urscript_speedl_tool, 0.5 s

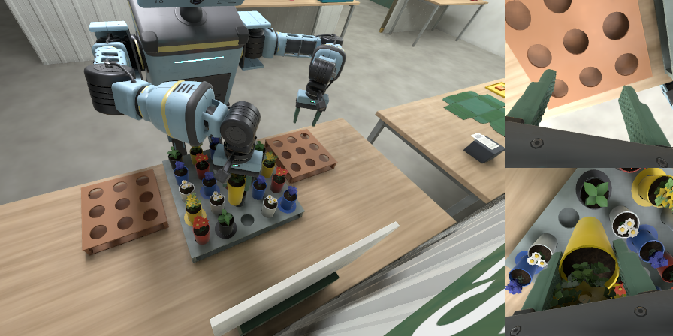R 7 501 364, 0 100 0, -99 0 14, 50. L 268 549 733, 0 100 0, -99 0 14, 67. Base. Camera 708, 8 76 65, 99 -10 0

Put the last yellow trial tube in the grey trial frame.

speedl(in_tool([-0.012, -0.085, 0.154, -0.02, 0.00, -0.02]), a=5) # right
rq_move(149) # right
speedl(in_tool([-0.009, -0.013, 0.010, 0.00, 0.00, 0.00]), a=5) # left
rq_move(100) # left
set_base([0.000, 0.000, 0.000])
